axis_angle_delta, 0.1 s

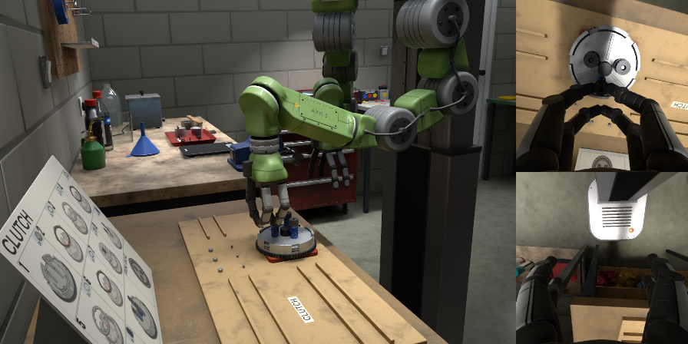R 149 -120 56, 0 0 -100, 0 100 0, 126, tips 18 -74 147, 18 74 147, -18 74 147, -18 -74 147. L 480 183 88, 0 0 -100, -8 100 0, 13, tips 19 13 146, 18 -16 146, -18 -6 144, -18 4 144. Base. Camera 820 993 430, -36 -90 -26, -92 38 -4

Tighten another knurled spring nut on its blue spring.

right position: 0.0 0.0 0.0
left position: 0.0 -0.2 0.0; rotation: 0.00 0.01 -1.00 6.0; gripper: 0.0; thumb: 0.0 -2.8 -1.7; index: 0.0 3.9 -2.4; middle: 0.0 3.2 -2.3; ring: 0.0 -3.2 -2.4
base: 0.0 0.0 0.0
